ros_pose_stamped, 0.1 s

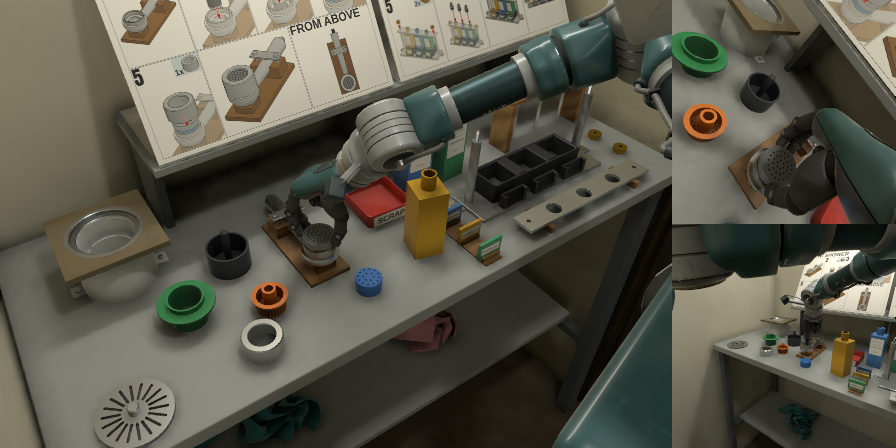R 577 -191 77, 0 1 -100, 98 20 0, 43, tips 15 18 124, 24 75 125, 6 75 125, -10 40 64, -21 39 58. Camera 84 276 680, 53 -54 -66, -73 -68 -3
pose: {position: {x: 0.5769, y: -0.1912, z: 0.0767}, orientation: {x: -0.633, y: -0.774, z: -0.004, w: 0.004}}
gripper: {position: 0.0425}
thumb: {thumb_x: 0.0151, thumb_y: 0.0176, thumb_z: 0.1240}
index: {index_x: 0.0237, index_y: 0.0751, index_z: 0.1252}
middle: {middle_x: 0.0061, middle_y: 0.0751, middle_z: 0.1249}
ring: {ring_x: -0.0098, ring_y: 0.0404, ring_z: 0.0642}
little: {little_x: -0.0212, little_y: 0.0391, little_z: 0.0579}

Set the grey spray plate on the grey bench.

pose: {position: {x: 0.5773, y: -0.1910, z: 0.0821}, orientation: {x: -0.633, y: -0.774, z: -0.004, w: 0.004}}
gripper: {position: 0.0269}
thumb: {thumb_x: 0.0181, thumb_y: 0.0485, thumb_z: 0.1160}
index: {index_x: 0.0217, index_y: 0.0581, index_z: 0.1222}
middle: {middle_x: 0.0061, middle_y: 0.0591, middle_z: 0.1209}
ring: {ring_x: -0.0098, ring_y: 0.0404, ring_z: 0.0612}
little: {little_x: -0.0206, little_y: 0.0400, little_z: 0.0560}
